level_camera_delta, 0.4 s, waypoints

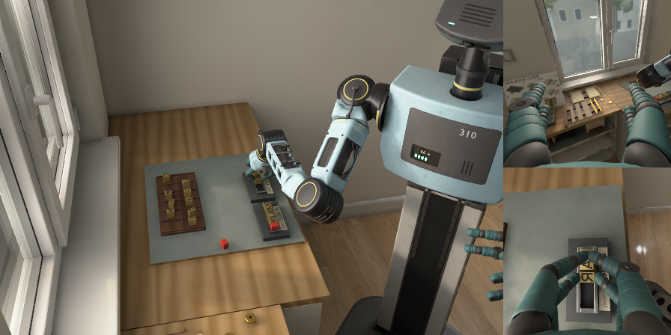R 19 976 1344, -17 85 50, 98 7 20, 0, tips 19 -5 131, 19 8 130, -19 17 131, -19 -17 131. L 408 662 639, -99 7 8, 9 14 99, 112, tips 19 66 131, 19 -66 131, -19 -66 131, -19 66 131. Base. Camera 1039, 0 58 81, 100 0 0

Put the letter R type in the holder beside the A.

R497503502504500495500t500502499i500497498m500496499r500504499 L500500500 B500500500
